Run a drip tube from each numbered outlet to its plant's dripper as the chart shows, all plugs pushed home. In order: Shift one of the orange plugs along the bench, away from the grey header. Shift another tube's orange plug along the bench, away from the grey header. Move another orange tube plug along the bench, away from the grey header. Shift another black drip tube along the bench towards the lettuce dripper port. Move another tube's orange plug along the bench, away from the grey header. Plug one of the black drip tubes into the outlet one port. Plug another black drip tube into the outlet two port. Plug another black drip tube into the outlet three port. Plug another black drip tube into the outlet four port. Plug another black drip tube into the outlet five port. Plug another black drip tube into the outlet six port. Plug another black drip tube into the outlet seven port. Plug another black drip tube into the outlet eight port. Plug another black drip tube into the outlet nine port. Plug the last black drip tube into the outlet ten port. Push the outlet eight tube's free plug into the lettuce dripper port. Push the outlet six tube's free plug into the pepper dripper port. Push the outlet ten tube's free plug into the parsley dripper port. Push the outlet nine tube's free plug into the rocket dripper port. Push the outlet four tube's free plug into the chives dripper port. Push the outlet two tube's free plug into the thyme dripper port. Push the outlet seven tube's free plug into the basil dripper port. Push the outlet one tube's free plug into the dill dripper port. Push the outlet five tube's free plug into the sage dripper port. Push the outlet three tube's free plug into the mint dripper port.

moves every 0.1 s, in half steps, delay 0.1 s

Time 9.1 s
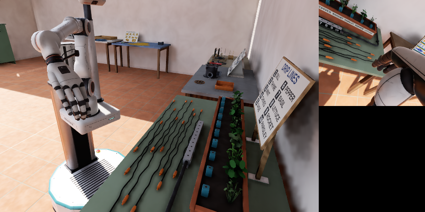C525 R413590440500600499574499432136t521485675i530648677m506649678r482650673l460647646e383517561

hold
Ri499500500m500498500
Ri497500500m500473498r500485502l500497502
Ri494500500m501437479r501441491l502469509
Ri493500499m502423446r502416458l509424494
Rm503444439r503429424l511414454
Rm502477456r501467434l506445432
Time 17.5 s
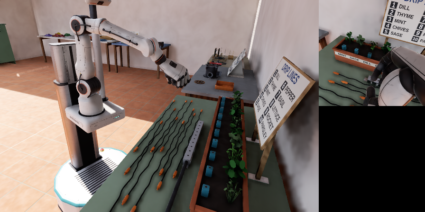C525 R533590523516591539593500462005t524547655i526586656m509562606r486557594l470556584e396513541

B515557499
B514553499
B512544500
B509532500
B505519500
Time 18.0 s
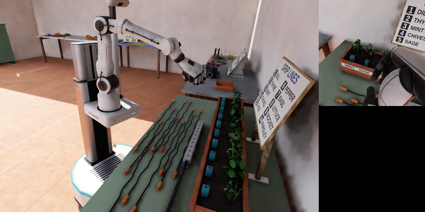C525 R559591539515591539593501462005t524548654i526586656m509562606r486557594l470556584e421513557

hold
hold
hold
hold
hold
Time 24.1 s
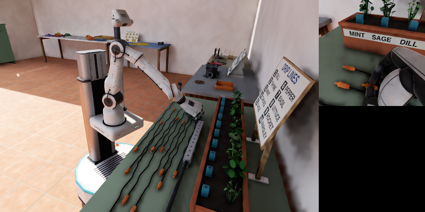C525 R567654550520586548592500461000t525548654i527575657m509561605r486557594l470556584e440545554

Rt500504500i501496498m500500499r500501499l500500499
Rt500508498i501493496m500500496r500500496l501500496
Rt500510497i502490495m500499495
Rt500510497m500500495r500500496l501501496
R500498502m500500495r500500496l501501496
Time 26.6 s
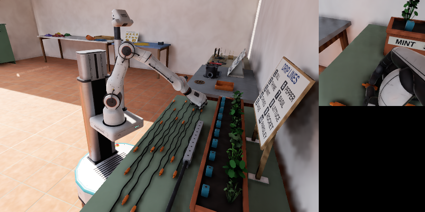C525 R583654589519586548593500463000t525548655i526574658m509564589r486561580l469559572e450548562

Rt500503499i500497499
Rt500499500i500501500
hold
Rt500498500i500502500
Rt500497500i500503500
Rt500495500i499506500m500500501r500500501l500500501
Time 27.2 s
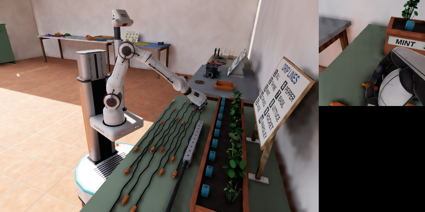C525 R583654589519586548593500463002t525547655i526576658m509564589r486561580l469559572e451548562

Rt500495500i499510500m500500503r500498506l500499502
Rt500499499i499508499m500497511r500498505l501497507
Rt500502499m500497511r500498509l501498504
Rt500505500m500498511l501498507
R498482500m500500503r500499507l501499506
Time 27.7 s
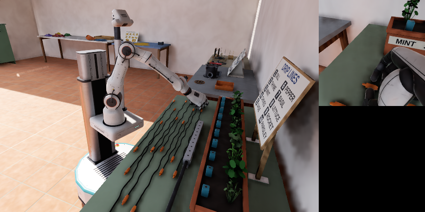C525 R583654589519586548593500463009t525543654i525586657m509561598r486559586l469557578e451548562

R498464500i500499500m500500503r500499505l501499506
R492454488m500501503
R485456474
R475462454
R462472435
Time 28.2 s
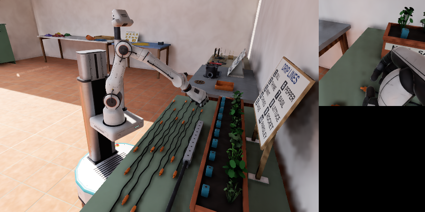C525 R582646587519586548593500463005t525547655i525586657m509561605r486557594l470556584e445546561

R455478423
R452476416
R449478412
R449482412500500502500
R449486412
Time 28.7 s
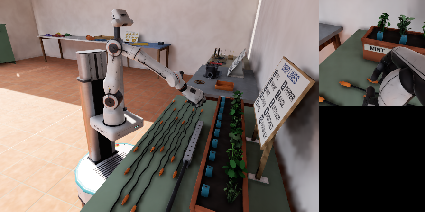C525 R569639564520585548593499463005t525547655i525586657m509562605r486557594l470556584e430544559

R450492414
R449496410
R449502410
R449506412
R449512410
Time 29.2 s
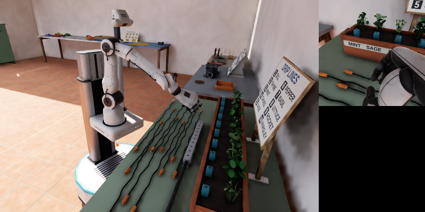C525 R557637542520585548593499462005t525547655i525586657m509562605r486557594l470556584e426543559

R451514412
R450516414
R454520419
R459528430
R476534458
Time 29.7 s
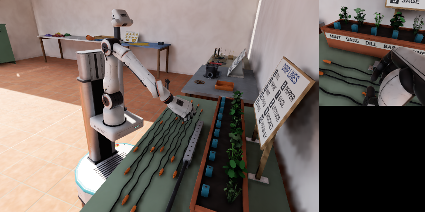C525 R543642517520586548593499462005t525547655i525586657m509562605r486557594l470556584e429544554

R491538486
R500528502
hold
R500500502500502500500
hold
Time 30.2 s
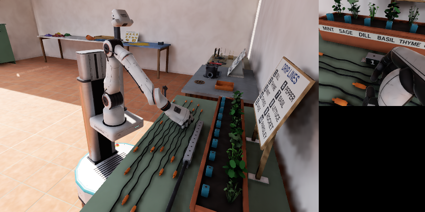C525 R541649514519586548593500463005t525547655i525586657m509562605r486557594l470556584e431544552

hold
R503502515
R510508531
R513512537
R510512531500502500500
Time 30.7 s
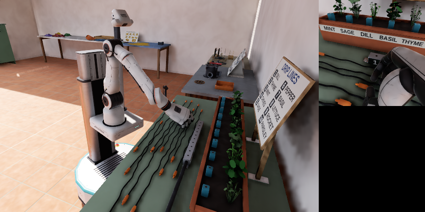C525 R542650517519586548592500462005t525547655i525586657m509562605r486557594l470556584e431544553

R506514520
R502514511
R499514504
R498514500
hold
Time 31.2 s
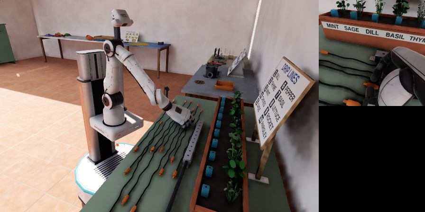C525 R544654522520586548592500461005t525547655i525586657m509562605r486557594l470556584e432544553

hold
hold
Rt500505500i500496501
hold
Ri500501501
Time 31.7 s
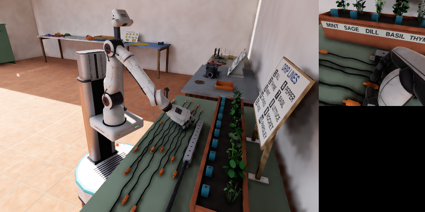C525 R544654522520586548592500461004t525548655i526585656m509562605r486557594l470556584e432544553

R496506501500500500500t500504500
hold
Rt500504500i499502501
Rt500504500
hold
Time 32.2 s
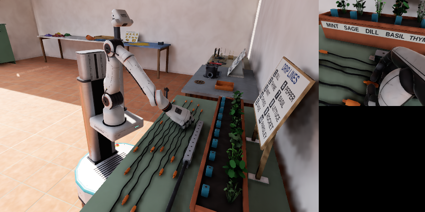C525 R544654522521586547592499461000t525555655i526584656m509562605r486557594l470556584e432544553

Rt500500498i500499500
Rt500503497i500496499m500500497r500500497l500500498
R498500500t500504497m500499495r500500496l500500496
R496490501i500495499r500500496
R499480506t501505498m500500495r500500496l501501496
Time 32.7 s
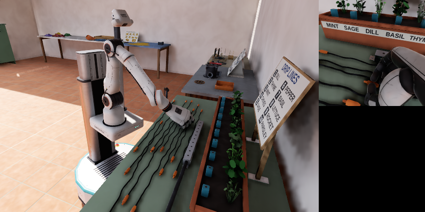C525 R544654522520586547592499461000t525556654i526584656m509562603r486557592l470556582e432544553

R505470513i501495498m500500495r500500496l501501496
R512472529t501504498i501496498r500500496
R517480546500498500500t501505498i501495498m500500496r500501496l500501497
R522492562t501506497i501494497m500500496r499501496l500501497
R528496573500498500500t501507497m500500496r499501496l500501497
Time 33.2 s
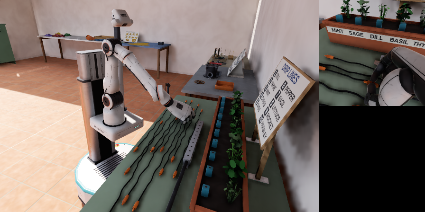C525 R547649528520586548592500461000t525556654i526583656m509561596r486557585l470557577e428544556

R529498576500498500500t501508496i501493496m500501496r499501497l500501497
R530498574r500502497
R524504562500498498500i502492496m500502498l500501498
R515512544m500502498r500502498l500501499
R509520526
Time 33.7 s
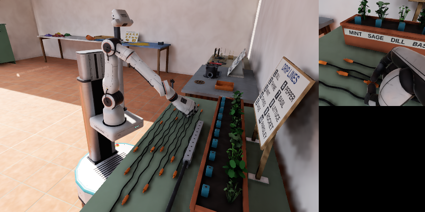C525 R554649547519586548593500463000t525556654i526583656m509563590r486559580l469559573e428544558

R505526517
R502522509t500506497i500495498r499501499
Rt500504498i500497499
Rm500500501r500501500
Ri501496498
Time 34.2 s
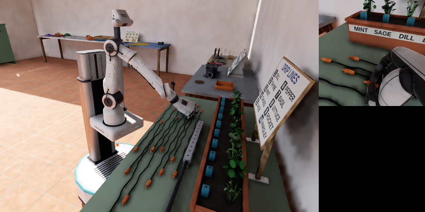C525 R556654552519586548593500463000t525556654i526583656m509564589r485561579l469559572e431544557

R498500500i500497498
Rl501500501
Ri500497499
R498498500r499500501
Rt500502499m500499502r500499502l501499502
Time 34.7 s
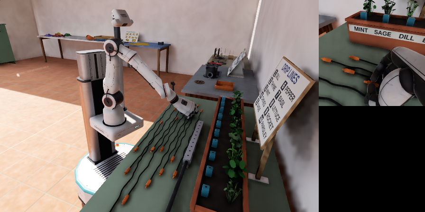C525 R556654552519586548593500463000t525556654i525583656m509564590r486561580l469559573e431544557

Rt500497500i500499500m500499507r500498506l500500504
Rt500493500i500502500m500498511r500497510l501498505
Rt500492500m499499513r500498506l501497508
Ri500503500l501497507
Rm500500503r500500503
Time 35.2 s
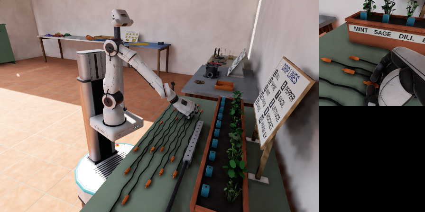C525 R556654552519586548593500463001t524551654i526585656m509562601r486558589l470557579e431544557

R498486500m500500502l500500503
R498466500m500500501r500500503
R492454490i500499500r500500503
R480454479
R461460459
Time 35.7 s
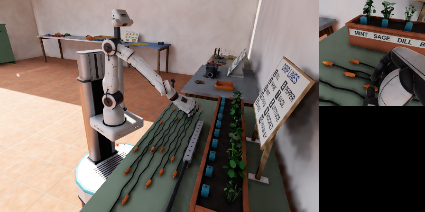C525 R555648551519586548593500463005t524548654i526586656m509562605r486558593l469556585e427543559

R445468442
R432478427500498502500
R426490423
R428502424
R435514431
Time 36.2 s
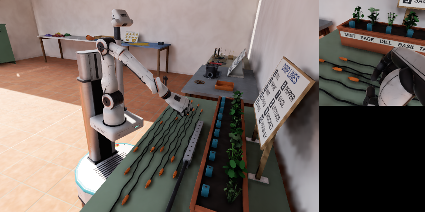C525 R539641533520586547593499463005t524548654i526586656m509562605r486558594l469556585e418544564

R454528454502498502500
R479540483
R496536501500498502500
hold
hold
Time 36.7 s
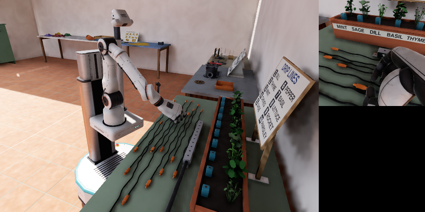C525 R531649526519586548593500464005t524548654i526586656m509562605r486558594l469556585e421543562

R500498502
R505504513
R509508526500502500500
R512510533
R510510531498502500500
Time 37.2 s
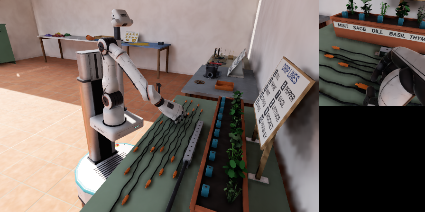C525 R532649529519586548593500464005t524548654i526586656m509562605r486558594l469556585e420543562

R508512520
R505512507
R509508498
R513504495
R516502493
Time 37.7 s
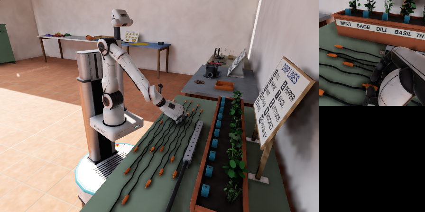C525 R535653533519586547593500463005t524548654i526586656m509562605r486558594l469556585e421543561

R514502493
R507504495
R500506498
R496508501
R494508501
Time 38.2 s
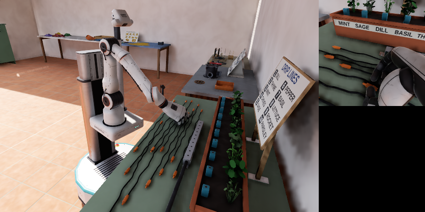C525 R538654532519586547593500463005t524548654i526586656m509562605r486558594l469556585e424543559

R496504501
hold
hold
Rt500500501i500499500
Rt499504501i500495500
hold
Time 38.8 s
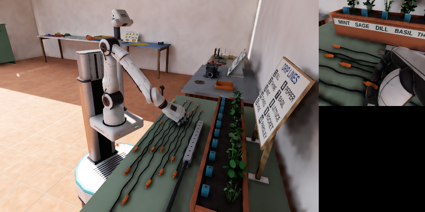C525 R537655532519586547593500463004t525549654i526586656m509562605r486558594l469556585e424543559

Ri500495500
Rt500499500i501495500
Ri501494500
hold
Ri500494499
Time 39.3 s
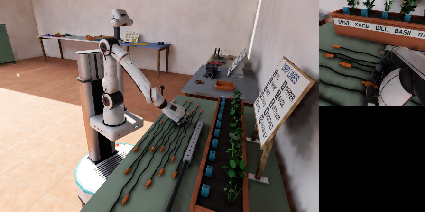C525 R537655532519586547593500463000t525550655i526580658m509562605r486558594l469556585e424543559

Ri500494499
Rt499501500i500498499
Rt500505498i501496497m500500499r500500499l501500499
Rt500509497i501492496m500500496r500500496l501500496
Rt501511495i502490494m500500495
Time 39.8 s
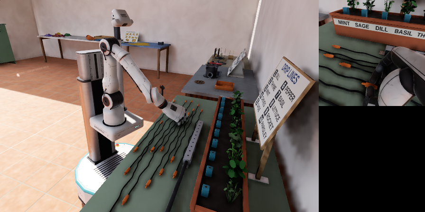C525 R538655532519586547593500463000t525549655i526578658m509562605r486558594l470556585e424543559

R498494502t501510496m500500495r500500496l501501496
R500486502m500500495r500500496l501501496
R502476509t500507498i501492496m500500496r500500496
R506470520t500504499i501495498m500500496r500501496l500501497
R511476535t500505498i501494497m500500496r500501496l500501497
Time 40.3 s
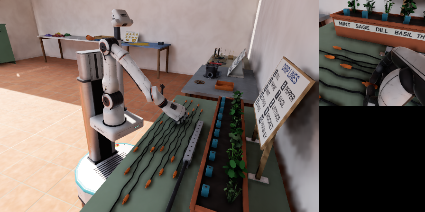C525 R538652533519586547593500463000t525551654i526577657m509562597r486557587l470557578e423543560

R515484546t500506498i501493496m500500496r500501496l500501497
R518492561t500507497i501492495m500500496r499501496l500501497
R521496574t500508497i502491495m500501496l500501497
R524498583t500509496i502490494r499502498
R524498581t501510496i502489494m500502498r500502498
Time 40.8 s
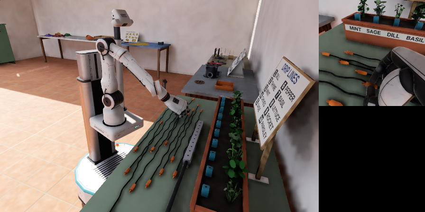C525 R542649547519586547593500463000t525551654i526577658m509562591r486559581l469559574e418543563

R524498581
R526498583r500502499
R523498576
R521500568
R516506552
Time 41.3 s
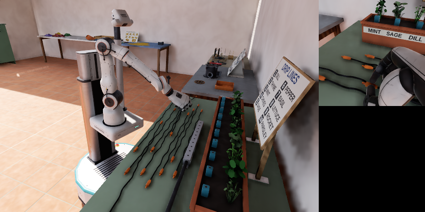C525 R550649571519586547593500463000t525551655i526577658m509564589r486561580l469559572e418543561

R511516537
R505520524
R503522517
R502514509t501509496i502490494
Rt500506498i501493496
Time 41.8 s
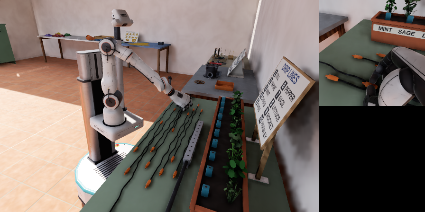C525 R552654580519586547593500463000t525551655i526577658m509564589r486561580l469559572e423543560

R498502502500498500500i502492496
Rt500507497i502491495
Rt500508497i502490495
Rt501509497i502489494
Rt500510497
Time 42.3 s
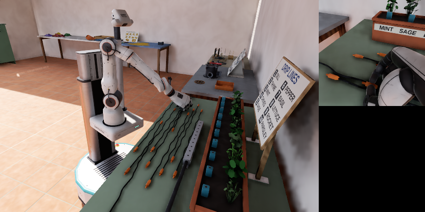C525 R552654580519586548593500464000t525551654i526578658m509564589r486561580l469559572e423543560

hold
hold
hold
Rt500507497i501493495m500499503r500499502l501499502
Rt500501499i500501497m500499508r500497508l502497504
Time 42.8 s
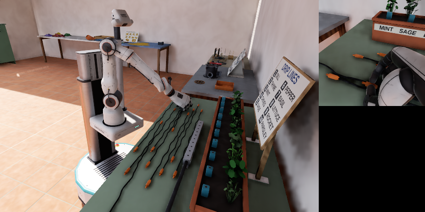C525 R552654580519586548593500464000t525551654i527578658m509564589r486561580l469559572e423543560

Rt500497500i499507498m500498514r500498508l501497510
Rt499496501i499507499m499499512r500498505l500498506
R500500500t499495502i499506500r500500503l500499504
R500498500i499502500m500500503r500500503l500500503
R498480500t499495503m500500502r500500503
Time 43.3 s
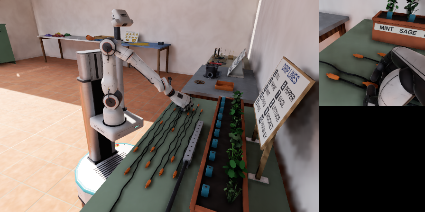C525 R552654580519586548593500464002t525551653i525586656m509562604r486558588l469556581e423543560

R498462500t499495503i500499500r500500503l501500503
R496460497499504504500t500499501r500499502
R495474493498508508500t500501499r500499502
R496478491498510508500r500499502
R496480489498512508500t500502499
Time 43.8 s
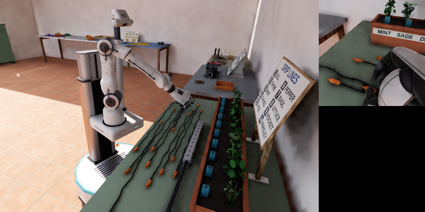C525 R552648579518587547592502461006t524546655i525586657m509562605r486558592l470555585e418543561

R493486484496516511500t500501500
R492492480495518513500
R494494480497518516500
R492494478496522518500
R490490469497530524500
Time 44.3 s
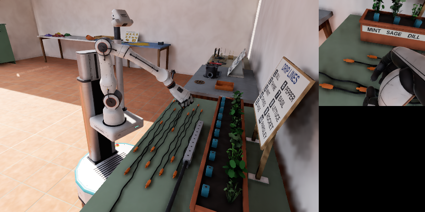C525 R550645575515589542584511448005t524548655i525586657m509562605r486557594l470555585e416544560

R486488460497538532500
R487488456501540537500
R486488458505540536500
R484490458509540535500
R483490456512540533500
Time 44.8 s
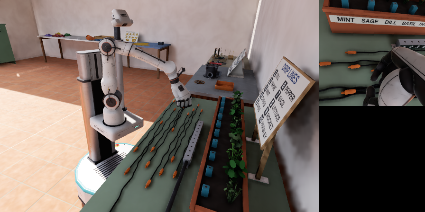C525 R546641564503591541552533421005t524548655i525586657m509562605r486557594l470555585e425543560

R483490454514542531500
R483490454515542528500
R481492453514546521500
R479494455513548515500
R479494455511550508500
